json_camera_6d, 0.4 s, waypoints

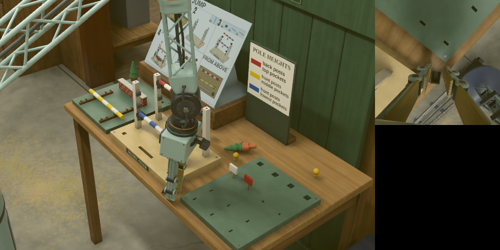R -42 200 1712, -11 80 59, -38 52 -77, 33. Camera 1938, -1 -83 -56
{"arm": {"position": [-0.042, 0.200, 1.712], "rotation": [0.920, 0.307, -0.243, -0.375, 0.517, -0.769], "gripper": 0.033}}

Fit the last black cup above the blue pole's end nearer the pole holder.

{"arm": {"position": [-0.042, 0.200, 1.712], "rotation": [0.921, 0.306, -0.243, -0.375, 0.518, -0.769], "gripper": 0.002}}
